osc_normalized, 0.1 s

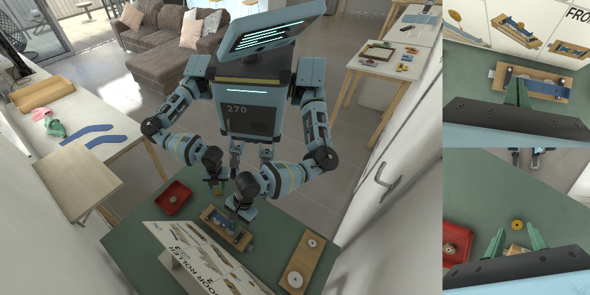R 401 -84 60, 1 -1 -100, -23 97 -1, 45. L 580 47 93, 34 -15 -93, -41 -91 0, 2. Base. Camera 891 150 877, -65 -25 -72, -27 96 -9

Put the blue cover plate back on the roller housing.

[0.003, 0.001, -0.019, 0.000, 0.000, 0.000, 0.17, 0.002, -0.003, -0.009, 0.000, 0.000, 0.000, 1.00, 0.000, 0.000, 0.000]
